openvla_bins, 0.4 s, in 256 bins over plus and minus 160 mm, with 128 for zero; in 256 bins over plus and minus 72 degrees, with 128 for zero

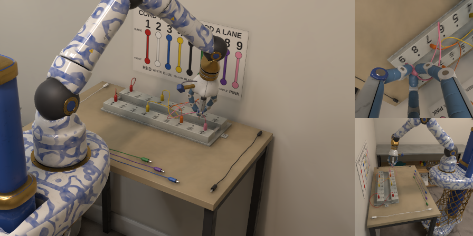R 73 -26 1734, -15 71 69, 10 -68 73, 7, tips 0 -12 144, 11 5 144, -9 5 144. Base. Camera 940, 5 -87 -49

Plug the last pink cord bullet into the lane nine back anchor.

170 105 175 146 102 118 10 128 129 128 128 127 128 128 127 128 128 128 128
